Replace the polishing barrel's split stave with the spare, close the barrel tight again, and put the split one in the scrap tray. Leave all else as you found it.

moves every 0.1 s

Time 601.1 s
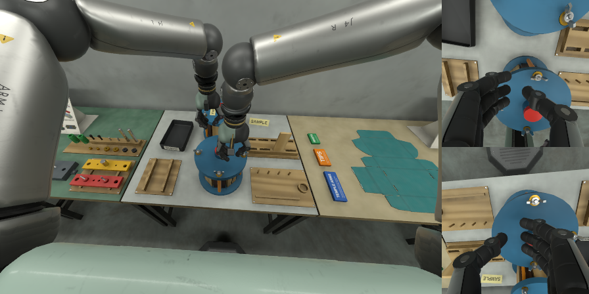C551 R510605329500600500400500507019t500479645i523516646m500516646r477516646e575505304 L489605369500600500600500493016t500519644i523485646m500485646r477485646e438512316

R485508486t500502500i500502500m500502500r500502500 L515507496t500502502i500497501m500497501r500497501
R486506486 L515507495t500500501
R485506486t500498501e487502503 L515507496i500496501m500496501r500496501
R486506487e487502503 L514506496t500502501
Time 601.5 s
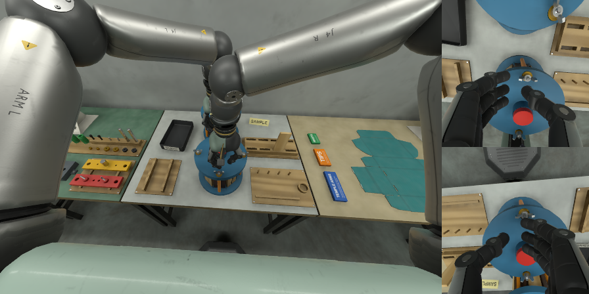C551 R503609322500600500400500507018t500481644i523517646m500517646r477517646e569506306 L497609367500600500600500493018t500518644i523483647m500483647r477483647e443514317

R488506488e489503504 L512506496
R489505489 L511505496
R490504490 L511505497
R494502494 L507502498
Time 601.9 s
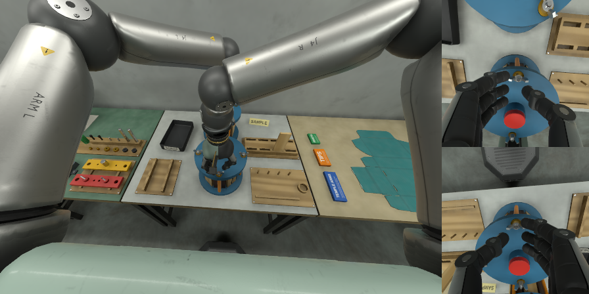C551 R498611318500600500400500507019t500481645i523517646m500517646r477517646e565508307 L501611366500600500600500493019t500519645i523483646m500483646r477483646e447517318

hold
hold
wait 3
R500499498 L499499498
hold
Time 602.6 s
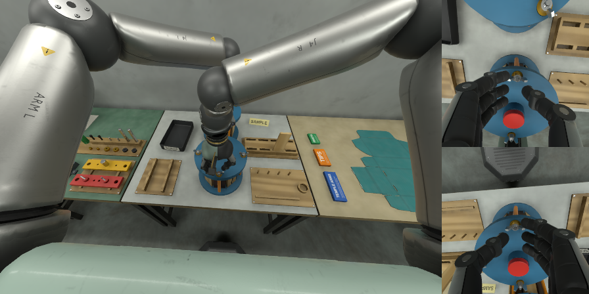C551 R498611318500600500400500507019t500481645i523517646m500517646r477517646e564508307 L501611366500600500600500493019t500519645i523483646m500483646r477483646e447517318

L500498498
hold
hold
R501501500500517500500 L501502499500517500500
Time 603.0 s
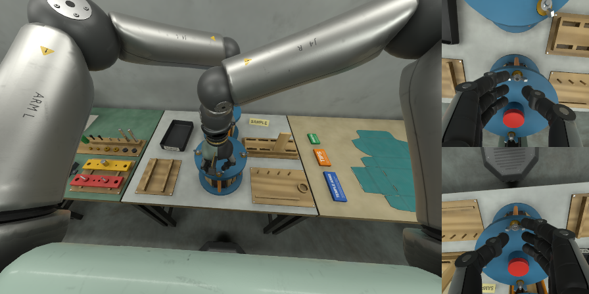C551 R498611318500600500400500507019t500481645i523517646m500517646r477517646e564508307 L501611366500600500600500493019t500519645i523483646m500483646r477483646e447517318

R501504500501534500500 L501504500500534500500
R501505500501539500500e502512506 L501505500500540500500
R501505500500539500500e502511505 L502505500500541500500
R500505500500541500500e502513506 L501505499500541500500
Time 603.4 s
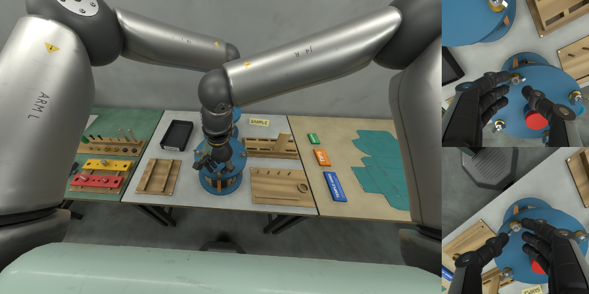C551 R498613319500600500423500563019t500481645i523517646m500517646r477517646e565512309 L502613367500600500577500436019t500519645i523483646m500483646r477483646e450514317

R500505500501538500500e502512506 L501505499500538499500
R500508500501524500500e501510505 L501507499500524499500
R500510499500509500500 L500510499500509500500
R500512499 L500512499
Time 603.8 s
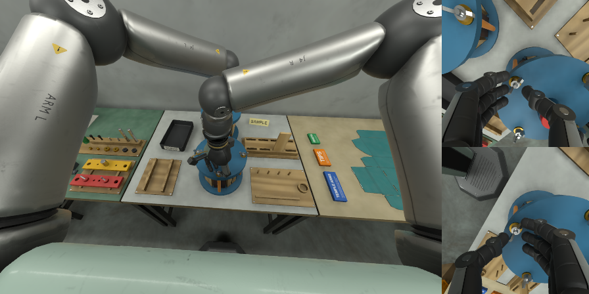C551 R498617319500600500445500583019t500481645i523517646m500517646r477517646e566517311 L502617367500600500554500416019t500519645i523483646m500483646r477483646e452514317

R500511499500496500500 L500511499500496500500
R500507499500475500500 L500506499501475500500
R500502498500453500500e496492497 L499502498501453500500
R500500498500444500500 L499500498500444500500
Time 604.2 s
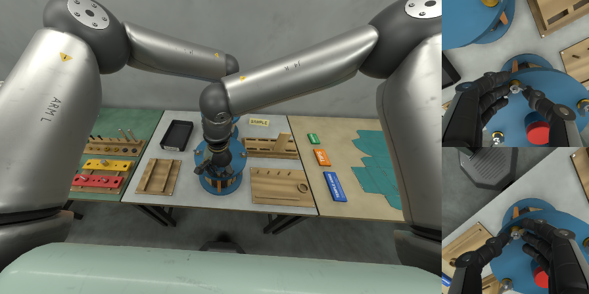C551 R498620319500600500413500550019t500481645i523517646m500518646r477517646e564517311 L502620366500600500586500449019t500520645i523483646m500482646r477483646e450518319

R499499498500442500500e495487494 L499499498500442500500
R500499499499441500500 L499500499500441500500
R500499498499441500500e494487494 L499499499500441500500t500499500
R500499498499441500500 L500499498500441501500
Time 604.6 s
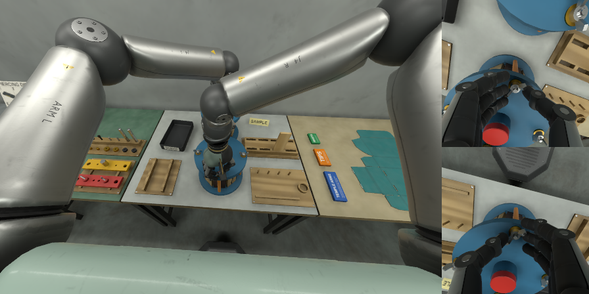C551 R498620319500600500403500476020t500480645i523517646m500518647r477517646e562511309 L502620366501600500597499523020t500520645i523483646m500482646r477483646e446525321

R500500498499441500500m500499500e493487493 L500499498500441501500e501512504
R500500498499441500500 L500499498500441500500e501507502
R501499498500441500500t500501500 L500499498500441500500e502503501
R501499499500440500500 L500499498500441500500e503503501
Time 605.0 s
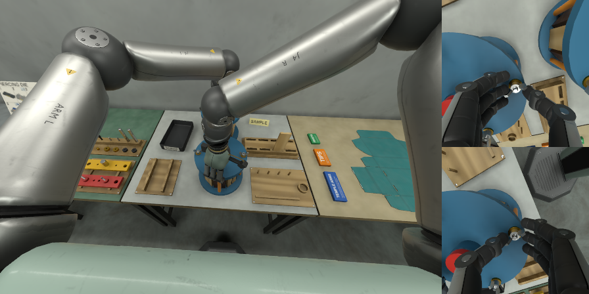C551 R498620319500600500466500406020t500480645i523517646m500518647r477517646e559505305 L502620366500600500535500594020t500520645i523483646m500482646r477483646e446528322

R501499499499441500500 L501500498500441500500e504501500
R501499499499441500500m500499500 L500499498500441500500t500498499m500501500e504500500
R501499499499440500500 L501499498500441501500
R501499499500441500500t500502500 L501499498500442500500
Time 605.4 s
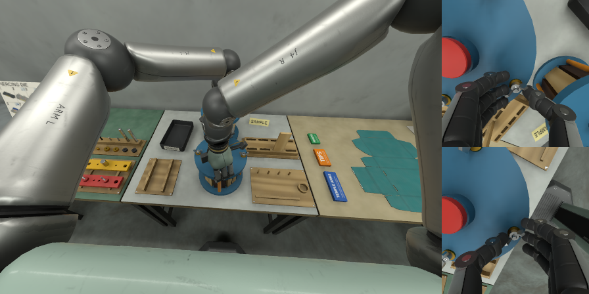C551 R499620319500600500551500414020t500480645i523517646m500517647r477517646e555500302 L503620366500600500451500587020t500520645i523483646m500483647r477483646e446528322

R500499499500450500500e491490492 L500499499500449500500
R500498498500490500500 L499497499500489500500t500497499
R500495498500534500500 L500495498500535500500m500501500
R500493498501556501500e512509508 L501493498500556500500t500498500
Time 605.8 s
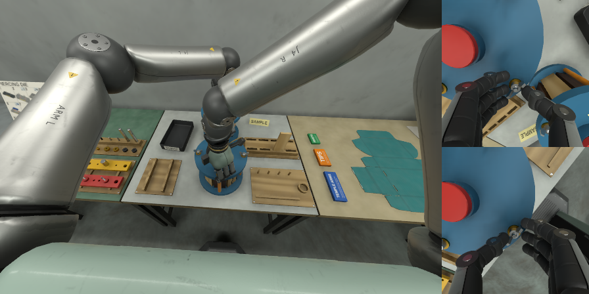C551 R499619319500600500548500412018t500481645i523517646m500517647r477517646e555498301 L503619366500600500454500589017t500518644i523483646m500483647r477483646e445530323

R500492499501560500500e511508506 L501492499500560500500t500500501m500499500
R500492499500560500500t500499500m500501500e510509507 L500491499500560500500t500501501m500499500e506481494
R499492499501559500500e510510507 L499492499500559499500e506480493
R499493499501560500500e509511508 L499493499500560499500t500501500
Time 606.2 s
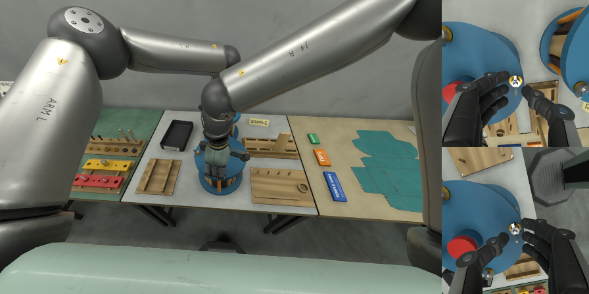C551 R498616319500600500461500408019t500481645i523517646m500518647r477517646e559502303 L502616366500600500540500592018t500518645i523483646m500482647r477483646e447521320

R500496499500559500500e508512508 L499495499500559500500
R500497500501559500500e507513508 L500497499500559500500
R500499499501560500500 L500499499500560500500
R500500499501559500500e505514508 L501499499500559499500
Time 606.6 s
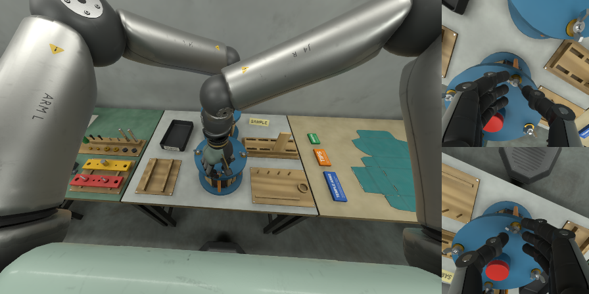C551 R498615319500600500404500471020t500481645i523517646m500518647r477517646e563507307 L502615366499600500596501527019t500519645i523483646m500482647r477483646e451514317

R500500499501559500500 L500499499500559499500
R499500499501560500500e504513507 L500500499501560499500
R499502499500560500500 L500502499501559500500
R500506499500559500500e503517508 L500506499500558500500e509500498
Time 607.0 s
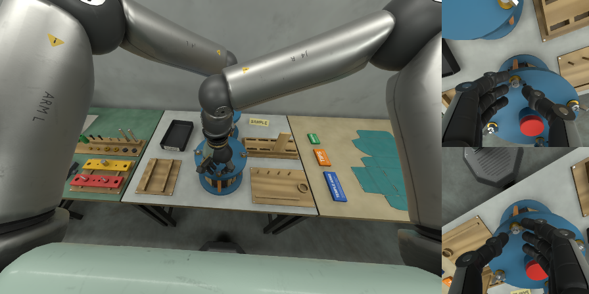C551 R498616319500600500412500547020t500481645i523517646m500518647r477517646e565513310 L502616367500600500588500452019t500519645i523483646m500482647r477483646e455509313

R501510499501551500500e502517507 L501510499500552500500e506505502
R500510500501514500500e499509504 L500510500500514499500e494518510
R499507499500468500500e496498499 L499507499500468500500e484529517
R499504499500446500500e495490496 L498503498500446500500
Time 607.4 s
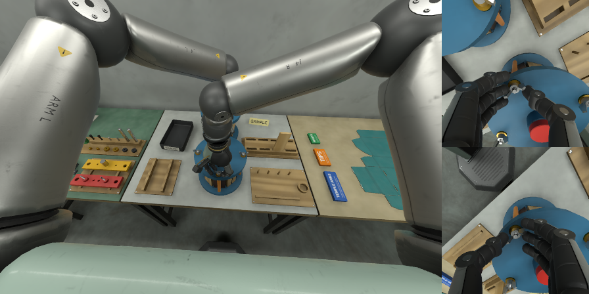C551 R498620319500600500416500554020t500480645i523517646m500518647r477517646e564516311 L502620367500600500583500444020t500520645i523483646m500482647r477483646e452515317

R500501498499441500500e495488495 L498501498500440500500
R500499498499441500500 L499500499500440501500
R500499498499440500500t500501499m500499499 L500500498500441501500m500501500
R500499498500441500500e494488494 L500499498500441500500
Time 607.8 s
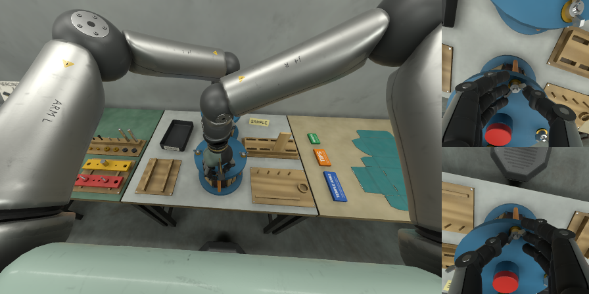C551 R498620319500600500402500481021t500480645i523517646m500518647r477517646e562511309 L502620367500600500598500518020t500520645i523483646m500482647r477483646e448522320

R500500498500440500500 L500499498500440500500
R500499498499441500500m500498500e492487492 L500499498500442500500t500498499
R501499499499443500500 L500499498500443501500e501508502
R501499499500443500500t500502499 L500499498500443501500e503504501
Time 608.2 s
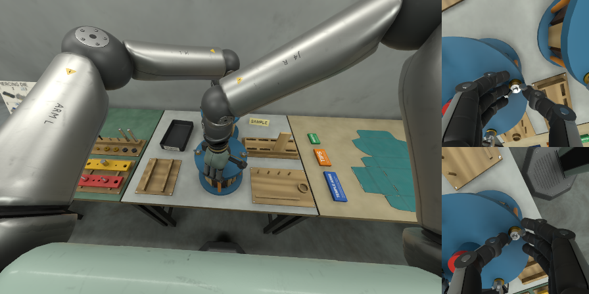C551 R498620319500600500452500412020t500480645i523517646m500518647r477517646e559505305 L502620366500600500550500587020t500520645i523483646m500482647r477483646e446527322

R501499498500443500500t500502500 L501499498500443501500e503502500
R501499499499443500500 L500499498500442500500e502503501
R501499499499444500500 L500499499500444500500e502502500
R500499499500443500500 L500499499500443500500e503501500
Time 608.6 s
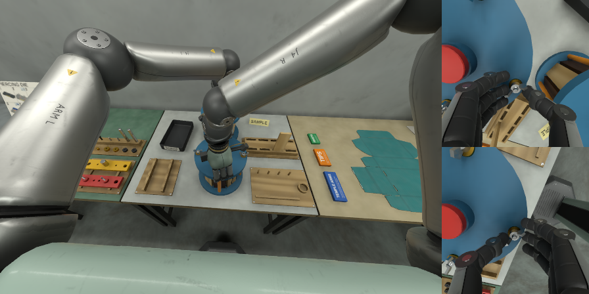C551 R499620319500600500533500405019t500481645i523517646m500517647r477517646e555500302 L503620366500600500469500595019t500520645i523483646m500482647r477483646e446528322

R501499499500442500500 L501499498500443500500e503500500
R501498498500469500500 L501498498500469500500t500498500e505494498
R500497498500514500500 L500496498500514500500
R500496498500534500500 L500495498500534500500
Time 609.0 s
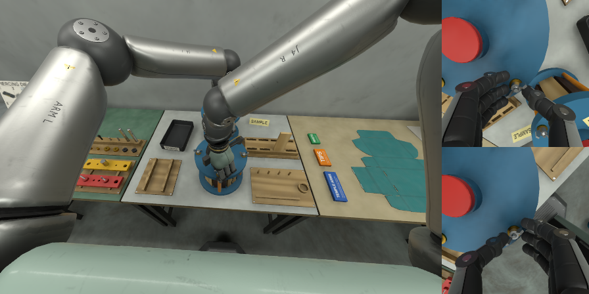C551 R499619319500600500559500419018t500481645i523517646m500517647r477517646e554497300 L503619366500600500443500582018t500518645i523483646m500483647r477483646e447525321

R500497499500521500500m500501500 L501497499501521500500
Rt500499500 L500499499t500501500
Rt500499500 L499499499500501500500
hold
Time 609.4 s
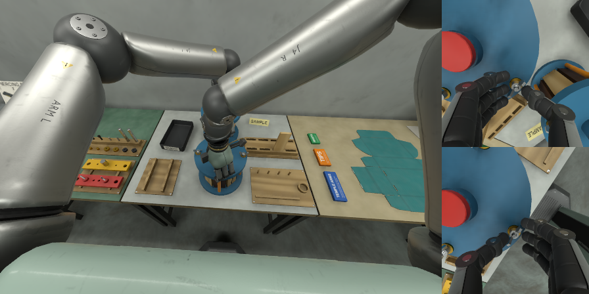C551 R499619319500600500549500413019t500481645i523517646m500518647r477517646e555498301 L503619366500600500453500588018t500518645i523483646m500483647r477483646e447523321

hold
R500496498501525500500e504503503 L501496499500524500500
R500493498501550500500e509506505 L501493499500549500500
R500492499501558500500e511508507 L500491498500558500500
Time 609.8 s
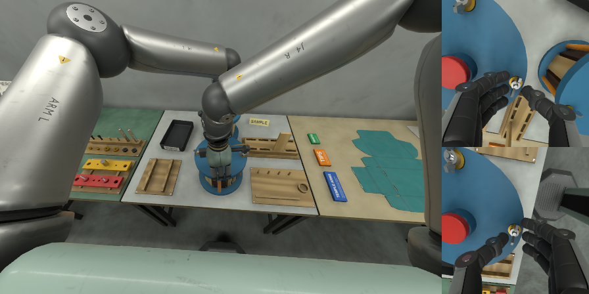C551 R499617319500600500505500400020t500481645i523517646m500518647r477517646e557499302 L503617366500600500497500600019t500519645i523483646m500483647r477483646e449520320

R500492499501559500500e510510507 L499492498500559500500
R500493499501560500500e510510507 L499493499500560499500
R499496499500560500500e508512508 L500495499500560499500
R499497500501560500500e508513509 L500497500500560499500
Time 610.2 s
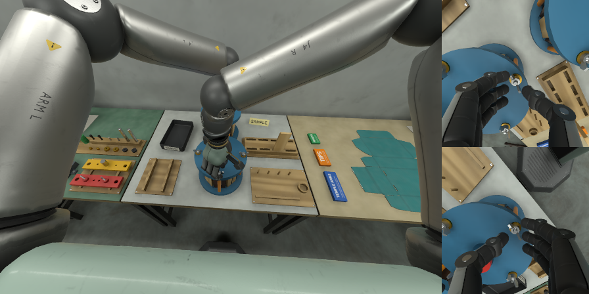C551 R498615319500600500433500425020t500481645i523517646m500518647r477517646e561503305 L502615366500600500568500573019t500519645i523483646m500483647r477483646e451512316

R500499499501559500500 L500499500500559500500
R500500499501559500500e506513508 L500499499501559500500
R500500499501558500500 L500499499501558499500e507494495
R500500499501557500500 L499500499500557499500e502502501
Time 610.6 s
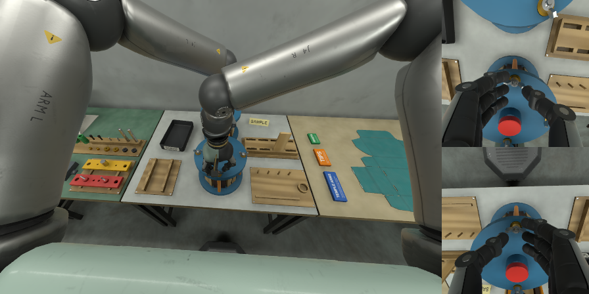C551 R498615319500600500401500513020t500481645i523517646m500518647r477517646e563509308 L502615367500600500599500485019t500519645i523483646m500483647r477483646e455507313

R499502499500557500500 L499502499500557500500e501506503
R499505500500556500500 L500506499500556500500e502506503
R500509499501555500500 L500510499500555500500e507504501
R501510499501523500500 L500510499500522500500e498513508
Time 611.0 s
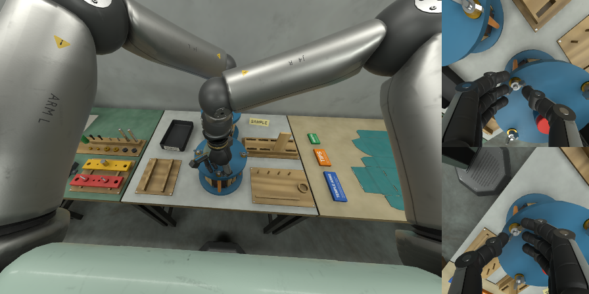C551 R498617319500600500434500575020t500481645i523517646m500518647r477517646e565515311 L502617367500600500564500423019t500519645i523483646m500483647r477483646e456509313

R500508498500477500500 L501507498501477500500e484530518
R499505498500448500500 L499504498500448500500e481533518
R499501499500440500500 L497501499500440500500
R500500499499440500500m500499500e495487494 L498500499500440501500
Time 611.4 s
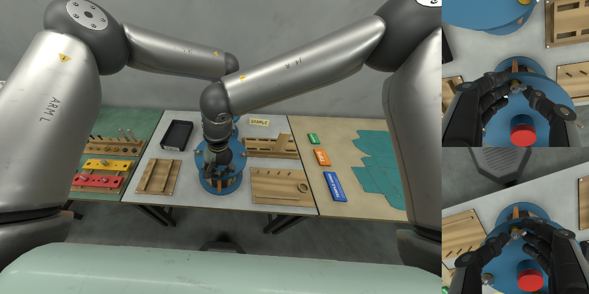C551 R498620319500600500402500518021t500480645i523517646m500518647r477517646e564514310 L502620367500600500598500480020t500520645i523483646m500483647r477483646e449519319

R500499498499440500500t500501500 L500499498500441501500t500499500
R500499498499441500500 L500499498500441500500
R500499498499443500500e493488494 L500500498500442500500e497512504
R500499498500443500500 L500499498500443500500t500498500
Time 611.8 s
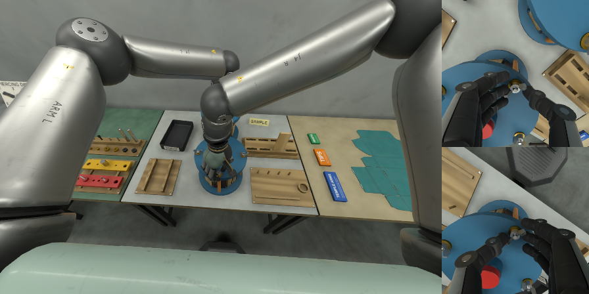C551 R498620319500600500423500437020t500480645i523517646m500518647r477517646e561508307 L502620366500600500578500562020t500520645i523483646m500482647r477483646e447525321

R501499498500441500500e492487492 L500499498500441501500
R501500498499442500500t500502499 L500499498500442501500e501509502
R501499499499441500500 L500500498500442500500m500500499e503503501
R501499499500442500500 L501499498500442500500e502501500
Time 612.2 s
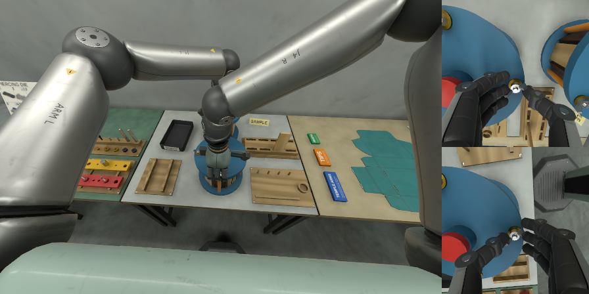C551 R498620319500600500499500400020t500481645i523517646m500518647r477517646e557502303 L502620366500600500503500600020t500520645i523483646m500482646r477483646e446528322

R501499499500444500500 L501499498500443500500t500498499e504500500
R501499499499443500500 L501499498500443500500
R501499499499441500500m500499499e489489491 L500499499500442500500
R500499499500463500500t500502500 L500498499500463500500t500497499
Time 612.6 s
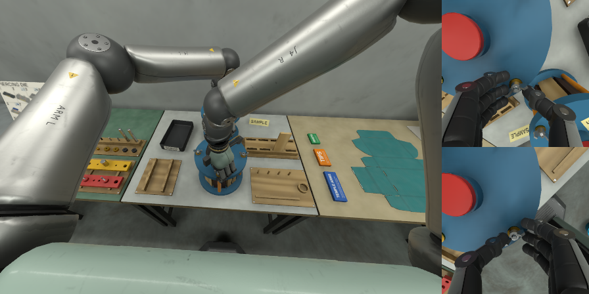C551 R499620319500600500572500431019t500481645i523517646m500517646r477517646e553497299 L503620366500600500429500571020t500519645i523483646m500482646r477483646e445530323

R500496498500510500500 L500496498500509500500m500500501
R500494498501545500500m500499500 L500494498500545500500
R500493499501557500500e512509508 L501492498500558500500
R500492499501560500500t500499500m500500501e511509507 L500492499500560500500t500501500
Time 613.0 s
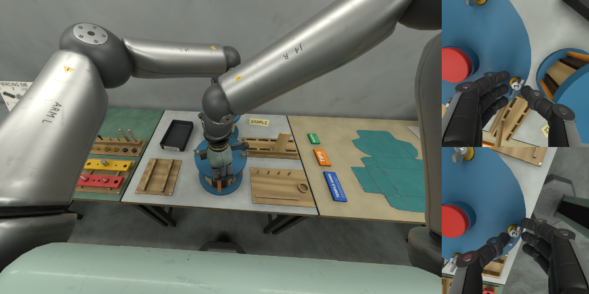C551 R498617319500600500518500402017t500482645i523517646m500517646r477517646e556499301 L503617366500600500484500599018t500517644i523483646m500482647r477483646e446526322

R500492499501560500500m500501500e511509507 L500492499501559500500
R499493499501559500500m500501500e510510507 L499493499501559500500
R499494499501559500500e508510507 L499494499500559500500
R499496499500560500500e507512508 L500495499500560500500
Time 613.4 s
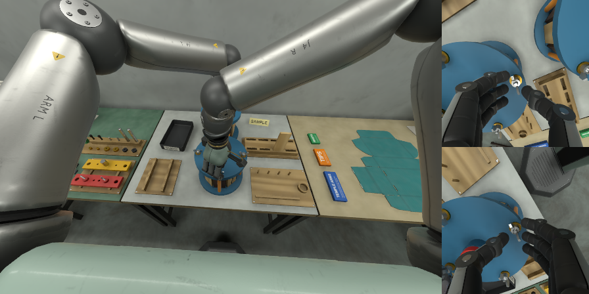C551 R498615319500600500444500417019t500481645i523517646m500517646r477517646e560502304 L502615366500600500557500582019t500519645i523483646m500482647r477483646e448519319

R500498499500560500500e507513509 L500497499500560499500
R500499499501559500500 L500499499500559499500
R500499499501560500500 L500500499500560500500
R500500500501559500500e505514507 L500500499500559500500
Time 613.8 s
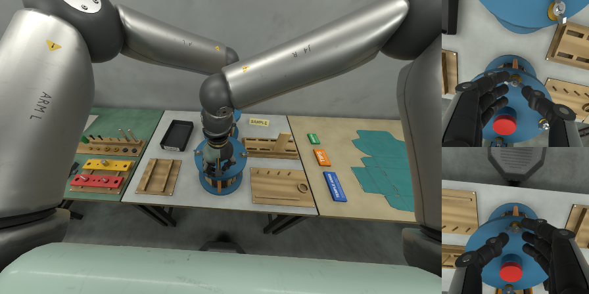C551 R498615319500600500400500502019t500481645i523517646m500518646r477517646e564508307 L502615367500600500600500497019t500519645i523483646m500482647r477483646e451512316

R500502499501560500500 L500501499500560500500
R500504499501559500500e503514507 L500503499500559500500
R500508499501558500500e503517508 L500507500500558499500e509499498
R500510499500539500500e501515507 L500510499500539499500e501509505
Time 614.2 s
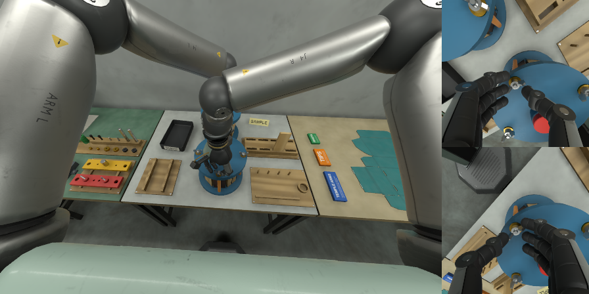C551 R498617319500600500435500576019t500481645i523517646m500518646r477517646e565514311 L502617367500600500564500423019t500519645i523483646m500482647r477483646e456508313

R500509499500494500500e498505503 L500509499501494500500e487525515
R499506499500457500500e495495498 L499506499500457500500e482533519
R499502498500442500500e494490496 L498502498500441500500e486529514
R499500499499440500500 L498500499500439501500
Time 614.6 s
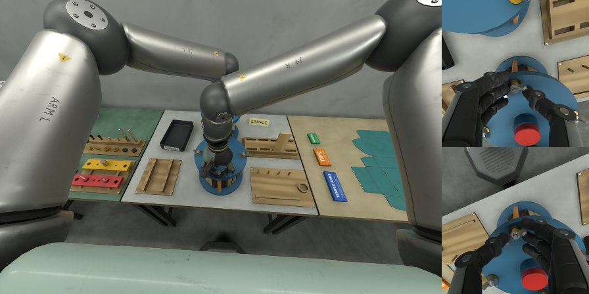C551 R498620319500600500404500527020t500480645i523517646m500518646r477517646e564513310 L503619367500600500596500472020t500520645i523483646m500482647r477483646e449519319

R500499498499441500500e494488494 L499500498500441501500
R501499498500440500500 L500500498500441500500t500499500
R500500498500442500500t500501500m500499500e493487493 L500499498500443500500m500501499e498511504
R500500498499442500500 L500499498500442500500
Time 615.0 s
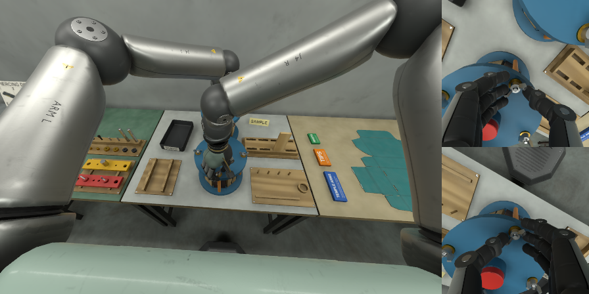C551 R498620319500600500417500444020t500480645i523517646m500518647r477517646e561508307 L502619366500600500584500554020t500520645i523483646m500482647r477483646e446524321

R501499499499443500500 L500499498500442501500
R501499499499443500500e492488493 L500499498500442501500e501509503
R501499499500443500500 L501499499500443500500t500498500e503504501
R501499498500443500500t500501500 L501499499500443500500m500501500e503501500
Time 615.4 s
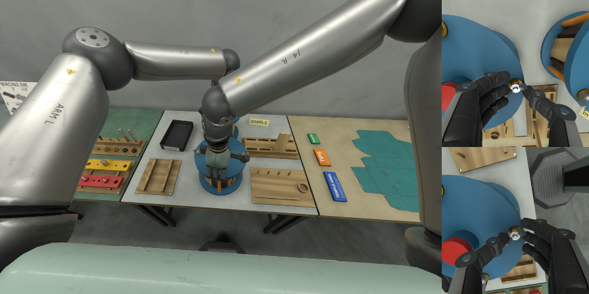C551 R498620319500600500477500403020t500480645i523517646m500518647r477517646e557502304 L502620366500600500524500597020t500520645i523483646m500482646r477483646e446528322

R501499498500443500500 L500499498500444500500t500498500e504500500
R501499499500446500500m500499500 L500499498500446500500t500498500
R501499499500465500500t500502499 L500499498500465500500e502504501
R500500499500486500500 L500499499500486500500
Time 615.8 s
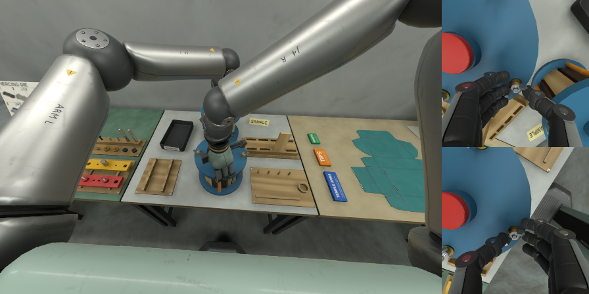C551 R499619319500600500549500413020t500480645i523517646m500518647r477517646e555498300 L503619366500600500453500588019t500520645i523483646m500483646r477483646e446528322

Rm500499500
Lt500498499m500501500
R500499498500498500500 L500499498500498500500
R500499499499479500500 L501499498500479500500e504500500
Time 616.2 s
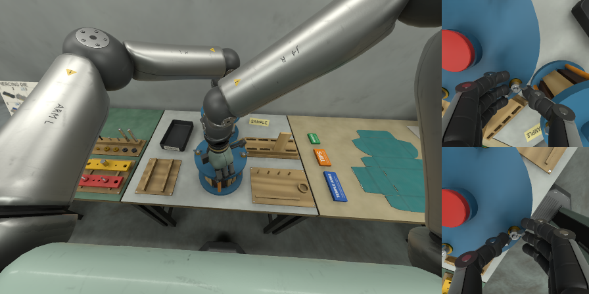C551 R499619319500600500553500415019t500481645i523517646m500517647r477517646e554498300 L503619366500600500448500586019t500519645i523483646m500483647r477483646e446528322

R501499499499460500500 L501499498500460500500
R500497498500484500500e496496497 L500497498500484500500
R500496498501527500500 L499496498500527500500t500498499
R500493498501553500500 L500493498500553500500m500499500
